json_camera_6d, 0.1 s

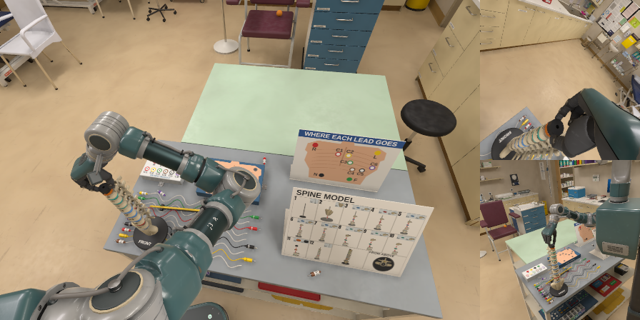R -385 75 676, 4 58 82, -99 11 -4, 13, tips 12 26 125, 18 64 126, 7 44 70, -10 41 62, -21 40 56. Base. Camera 969, -5 -58 -82
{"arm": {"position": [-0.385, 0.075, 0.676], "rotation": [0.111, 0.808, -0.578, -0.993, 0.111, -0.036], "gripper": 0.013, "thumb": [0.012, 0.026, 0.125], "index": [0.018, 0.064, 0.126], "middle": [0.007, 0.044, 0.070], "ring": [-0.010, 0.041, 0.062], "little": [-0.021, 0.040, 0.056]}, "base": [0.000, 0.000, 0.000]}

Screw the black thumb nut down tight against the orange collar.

{"arm": {"position": [-0.384, 0.076, 0.675], "rotation": [0.110, 0.809, -0.578, -0.993, 0.111, -0.034], "gripper": 0.000, "thumb": [0.016, 0.027, 0.124], "index": [0.015, 0.065, 0.126], "middle": [0.007, 0.044, 0.069], "ring": [-0.010, 0.041, 0.061], "little": [-0.022, 0.040, 0.056]}, "base": [0.000, 0.000, 0.000]}
